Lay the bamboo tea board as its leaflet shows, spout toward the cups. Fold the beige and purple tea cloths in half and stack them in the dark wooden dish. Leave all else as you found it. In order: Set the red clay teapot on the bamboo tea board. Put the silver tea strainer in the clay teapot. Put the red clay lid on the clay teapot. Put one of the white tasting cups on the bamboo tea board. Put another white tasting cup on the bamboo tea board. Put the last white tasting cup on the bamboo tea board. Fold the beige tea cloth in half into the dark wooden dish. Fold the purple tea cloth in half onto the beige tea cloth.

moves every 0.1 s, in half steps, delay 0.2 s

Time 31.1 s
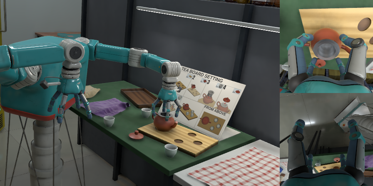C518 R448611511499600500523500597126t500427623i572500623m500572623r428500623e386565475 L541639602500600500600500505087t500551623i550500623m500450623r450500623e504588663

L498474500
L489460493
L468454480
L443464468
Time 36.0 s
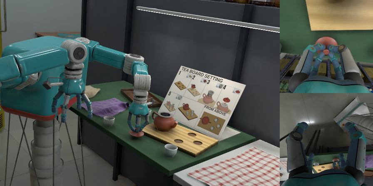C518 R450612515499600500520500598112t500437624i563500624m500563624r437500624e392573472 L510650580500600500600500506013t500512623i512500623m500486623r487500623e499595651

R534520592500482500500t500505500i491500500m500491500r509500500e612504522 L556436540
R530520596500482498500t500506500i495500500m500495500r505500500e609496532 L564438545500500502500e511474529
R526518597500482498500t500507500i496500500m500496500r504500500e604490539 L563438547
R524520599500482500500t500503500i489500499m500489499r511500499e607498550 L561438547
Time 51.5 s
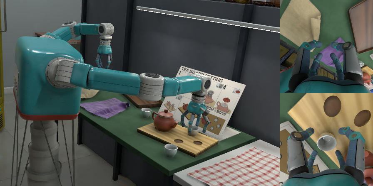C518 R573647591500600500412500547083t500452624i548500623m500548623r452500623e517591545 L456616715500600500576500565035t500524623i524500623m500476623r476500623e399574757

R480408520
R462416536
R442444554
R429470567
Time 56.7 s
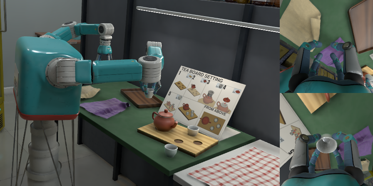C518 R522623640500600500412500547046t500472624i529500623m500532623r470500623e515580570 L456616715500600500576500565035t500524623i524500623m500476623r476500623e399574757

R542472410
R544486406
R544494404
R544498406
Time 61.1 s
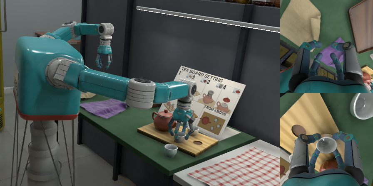C518 R554651570500600500412500547049t500471624i530500623m500533623r469500623e507589516 L456616715500600500576500565035t500524623i524500623m500476623r476500623e399574757

Rt500488500i511500500m500511500r489500500
Rt500483500i516500501m500515500r484500500
Ri513500500m500511500r487500500
hold
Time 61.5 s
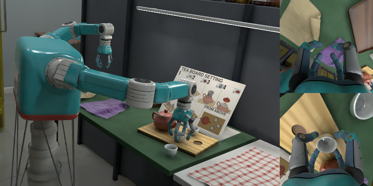C518 R554651570500600500412500547065t500462624i538500623m500540624r462500623e507589516 L456616715500600500576500565035t500524623i524500623m500476623r476500623e399574757

hold
hold
hold
hold
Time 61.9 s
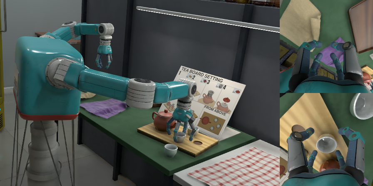C518 R554650570500600500412500547083t500452624i548500623m500548624r452500623e507589516 L456616715500600500576500565035t500524623i524500623m500476623r476500623e399574757

R500496500
hold
R498492500
R498480500
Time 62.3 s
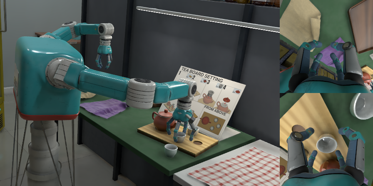C518 R555650570500600500412500547083t500451624i548500623m500548624r452500623e507589516 L456616715500600500576500565035t500524623i524500623m500476623r476500623e399574757

R496466496
R488454481
R478448461
R464456438
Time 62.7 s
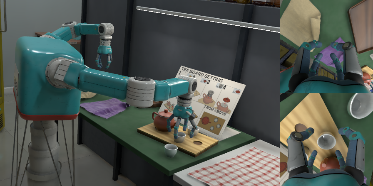C518 R554646570500600500412500547083t500451624i548500623m500548624r452500623e507588515 L456616715500600500576500565035t500524623i524500623m500476623r476500623e399574757

R454468423
R454476421
R459480429
R468484446
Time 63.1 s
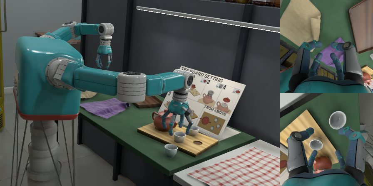C518 R546638556500600500412501547083t500451624i548500623m500548624r452500623e499581504 L456616715500600500576500565035t500524623i524500623m500476623r476500623e399574757

R478488463
R490494481
R497496494
hold
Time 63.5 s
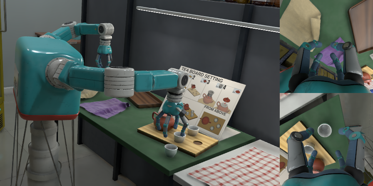C518 R540635546500600500412500547083t500451624i548500623m500548624r452500623e489575495 L456616715500600500576500565035t500524623i524500623m500476623r476500623e399574757

hold
R502510498t500505500i495500500m500496500r505500500
R504524496
R509540495i495500500m500496500r505500500
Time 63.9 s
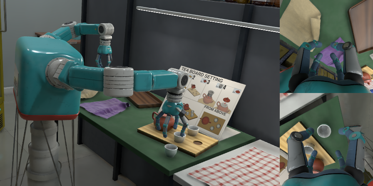C518 R540635545500600500412500547083t500451624i548500623m500548624r452500623e488575495 L456616715500600500576500565035t500524623i524500623m500476623r476500623e399574757

R511550495t500505500i495500500m500495500r505500500
R508552497t500505500i495500500m500495500r505500500
R504550496t500505500i495500500m500495500r505500500
R500538498t500506500i495500500m500495500r505500500e508512505
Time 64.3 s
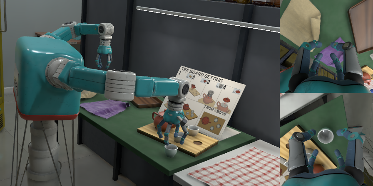C518 R542645545500600500412500547071t500458624i542500623m500543624r458500623e490578496 L456616715500600500576500565035t500524623i524500623m500476623r476500623e399574757

R498528500t500506500i495500500m500495500r505500500e506504505
R500514500t500506500i495500500m500495500r505500500
Rt500507500i495500500m500494500r505500500 L498498500
Rt500507500i495500500m500494500r505500500
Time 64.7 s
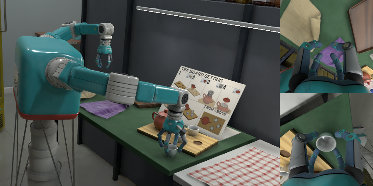C518 R542653544500600500412500547059t500465624i536500623m500537624r463500623e491580496 L456616715500600500576500565035t500524623i524500623m500476623r476500623e399573757

Rt500507500i495500500m500494500r505500500
Rt500502499i495500500m500497499r506500500
Ri495500500m500499499r505500500
Rt500505498i498500499m500495498r503500499
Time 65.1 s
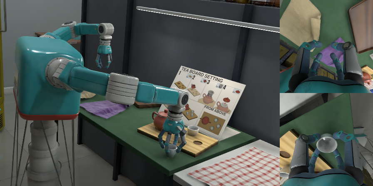C518 R543653544500600500412500547048t500472624i531500623m500533624r469500623e492581497 L456616715500600500576500565035t500524623i524500623m500476623r476500623e399574757

Rt500509498i493500498m500490498r507500498
Rt500512497i487500496m500485496r513500496
Rt500512496i486500495m500483495r514500495
hold
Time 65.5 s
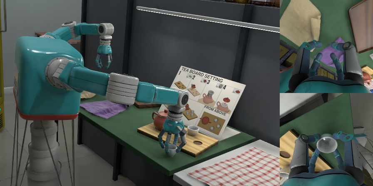C518 R543653544500600500412500547047t500473624i530500623m500533623r470500623e492581497 L456616715500600500576500565035t500524623i524500623m500476623r476500623e399574757

hold
R498480500
R500460500
R511436509
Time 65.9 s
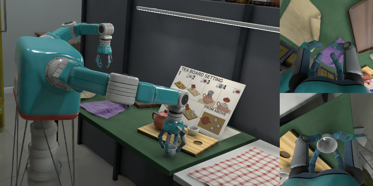C518 R543653544500600500412500547046t500473624i529500623m500532623r471500623e492581497 L456616715500600500576500565035t500524623i524500623m500476623r476500623e399574757

R526426523502500500500
R550442542
R570466558500500502500
R581480569
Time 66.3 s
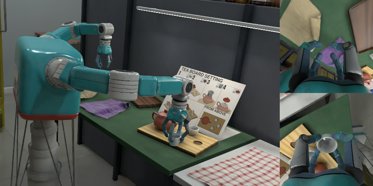C518 R547640548500600501412500547046t500473624i529500623m500532623r471500623e493578498 L456616715500600500576500565035t500524623i524500623m500476623r476500623e399574757

R581484569
R578484565
R570486558
R554490544
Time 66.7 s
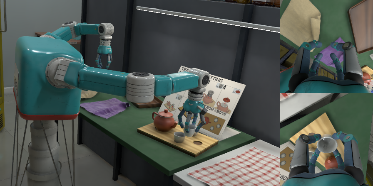C518 R565636562499600500412499547046t500473624i529500623m500532623r471500623e506584515 L456616715500600500576500565035t500524623i524500623m500476623r476500623e399574757

R535492530
R517494514
hold
hold
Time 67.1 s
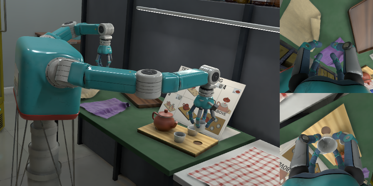C518 R575635571499600500412499547046t500473624i529500623m500532623r471500623e514585532 L456616715500600500576500565035t500524623i524500623m500476623r476500623e399574757

hold
hold
hold
R500496498
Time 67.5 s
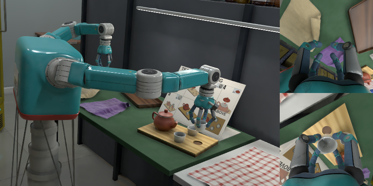C518 R576635571500600500412500547046t500473624i529500623m500532623r471500623e514585533 L456616715500600500576500565035t500524623i524500623m500476623r476500623e399574757

hold
hold
Rm501484495
hold
R498500498
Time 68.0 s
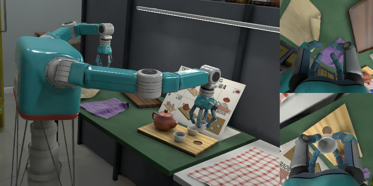C518 R576634570500600500412500547046t500473624i529500623m500532623r471500623e514585533 L456616715500600500576500565035t500524623i524500623m500476623r476500623e399574757

R498510498
R498524498
R498542498i487501495m501485495r513501495
R500552498i487501495m501485495r513501495
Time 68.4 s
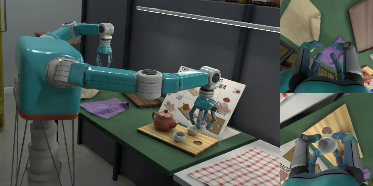C518 R576636570500600500412500547046t500473624i529500623m500532623r471500623e514585532 L456616715500600500576500565035t500524623i524500623m500476623r476500623e399574757

R500546498i487501495m501485495r513501495
R498534498i486501496m501485496r513501496
R498524498
R498518500i487501496m501485496r513501496
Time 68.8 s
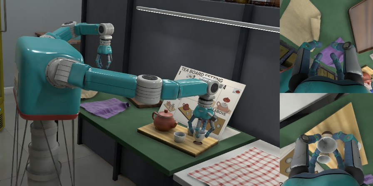C518 R576647570500600500412500547046t500473623i529500623m500532623r471500623e514590533 L456616715500600500576500565035t500524623i524500623m500476623r476500623e399574757

R498510500i486501495m501484495r513501495
Ri486501495m501484495r513501495
Ri486501496m501485496r513501496
Ri487501496m501485496r513501496
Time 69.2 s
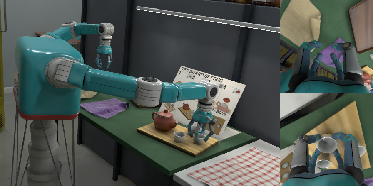C518 R576650570500600500412500547046t500473623i529500623m500532623r471500623e514592533 L456616715500600500576500565035t500524623i524500623m500476623r476500623e399574757

Rt500508497i490501497m501488497r510501497 L500498496t500505500i504500500m500496500r496500500
Rt500503499i496500499m500496499r503500499 L505502487500498500500t500513500i513500500m500487500r488500500
Rt500499500i501500500m500501500r499500500 L515506475500496500500t500520500i520500500m500480500r480500500
R500496500t500498500i502500500m500502500r498500500 L529514459500494500500
Rt500497500i503500500m500503500r497500500 L538522444500492500500
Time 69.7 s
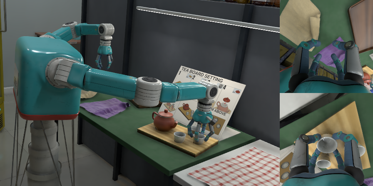C518 R576650570500600500412500547047t500472623i530500623m500533623r470500623e514592533 L457617713500600500576500566050t500532623i531500623m500469623r469500623e400574756

Rt500496500i504500500m500504500r496500500 L545526432500490500500
R498492500t500487500i512500500m500511500r489500500 L550528427500488500500
R498480500t500486500i512500500m500511500r488500500 L552530423502488500500
R498462498i509500500m500506500 L553530421502488500500
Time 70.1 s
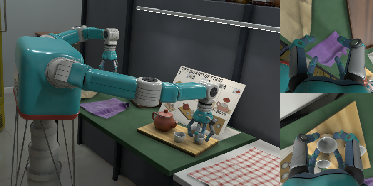C518 R576650570500600500412500547055t500468624i534500623m500537623r466500623e514592533 L466622700500600500571500570075t500544623i544500623m500456623r456500623e414577752

R498436500 L551530421500488498500
R496418502 L550528423498488498500
R485412512500496500500 L548526431500490500500
R473420525500490500500 L541524438500492500500
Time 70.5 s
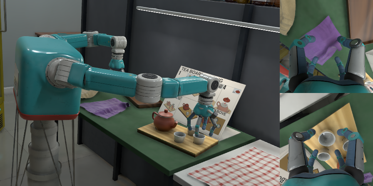C518 R576641570500600500412500547076t500455624i544500623m500545623r456500623e514589532 L478629683500600500564500576076t500544623i544500623m500456623r455500623e432582742

R468442533500480500500 L531518451500494498500
R464466536500470500500 L520510468500496498500
R459482542500464500500 L510502485
R455488547500462500500
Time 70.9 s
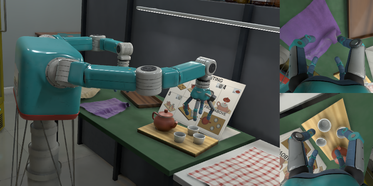C518 R571627576500600500407500537076t500455624i544500623m500545623r456500623e514582532 L486634672500600500560500580076t500544623i544500623m500456623r455500623e444585730

R450494551500464500500 L498498500
R450496553500464500500
R450498553502464500500
R450496555502464500500
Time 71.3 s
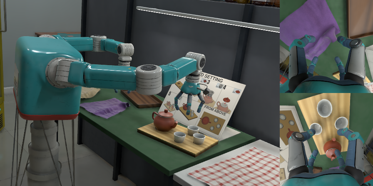C518 R561625586500600500401500511076t500455624i544500623m500545623r456500623e514581532 L487635670500600500560500580076t500544623i544500623m500456623r455500623e445586729

R448496553500464500500 L498496500500498500500
R448496553500464500500
R450498553500464500500
R450498553500464500500
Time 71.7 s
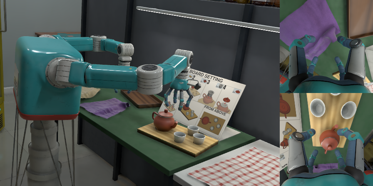C518 R550625598500600500401500483076t500455624i544500623m500545623r456500623e515581535 L487635670500600500559500581076t500544623i544500623m500456623r455500623e445586729

R450502551500464500500
R450504551500464500500
R450508551500464500500
R450512553500464500500
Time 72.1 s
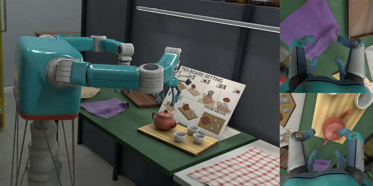C518 R540626610500600500410500457076t500455624i544500623m500545623r456500623e516582541 L487634670500600500559500581076t500544623i544500623m500456623r455500623e445586729

R450518555500464500500
R448520553502464500500
R453522549502468500500
R457522544500470500500
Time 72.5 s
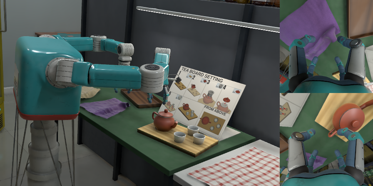C518 R529629622500600500425500434076t500455624i544500623m500545623r456500623e517584550 L487634670500600500559500581076t500544623i544500623m500456623r455500623e445586729

R466516533500476500500
R478510522500484500500
R489504511
hold
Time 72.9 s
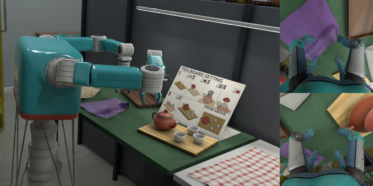C518 R521634630500600500439500420076t500455624i544500623m500545623r456500623e517587557 L487635670500600500559500581076t500544623i544500623m500456623r455500623e445586729

hold
hold
L498498498 B500501502
B499501507
B499500515
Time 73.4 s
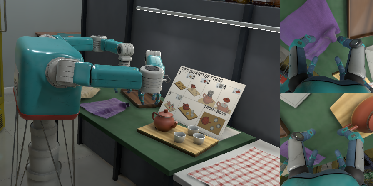C518 R521635631500600500441500419076t500455624i544500623m500545623r456500623e517588559 L487634670500600500559500581076t500544623i544500623m500456623r455500623e445586729

B499501525
B498501533
L498498502 B497503539
B496504545
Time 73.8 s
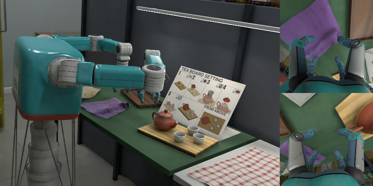C518 R520634636500600500445500417076t500455624i544500623m500545623r456500623e519588563 L484635674500600500555500584076t500544623i544500623m500456623r455500623e441586730

R498498502 B495506552
R498498502500498500500 B495507560
B495509566
L500498502 B494511571
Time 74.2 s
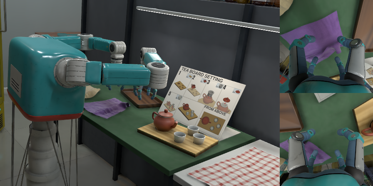C518 R515634650500600500456500410076t500455624i544500623m500545623r456500623e524588576 L474635683500600500543500590076t500544623i544500623m500456623r455500623e426586732

B493513575
L498496500 B493516580
R500498502 B494519585
B494521590
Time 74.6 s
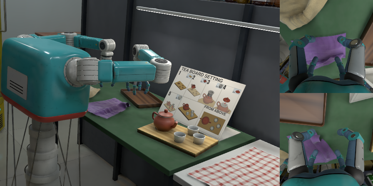C518 R505634669500600500475500403076t500455624i544500623m500545623r456500623e528588598 L459634693500600500525500597076t500544623i544500623m500456623r455500623e402586732

B494524591
R498496498 L498498498 B495527593
L498498500 B496530596
B498532597
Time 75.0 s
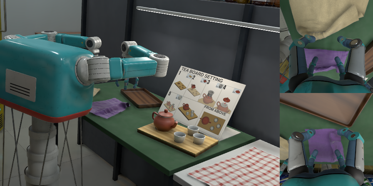C518 R489634688500600500498500400076t500455624i544500623m500545623r456500623e528588624 L439634701500600500502500600076t500544623i544500623m500456623r455500623e375586727

R500498500 B499535595
B501538582
B501541569
B500544559
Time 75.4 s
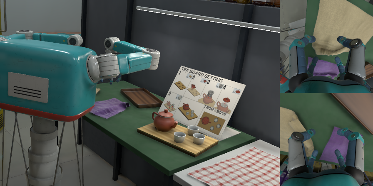C518 R464634708500600500526500403076t500455624i544500623m500545623r456500623e519588656 L412635707500600500475500597076t500544623i544500623m500456623r455500623e344586713

B499547551
R505496494 B498548563
B499550563
B500553549
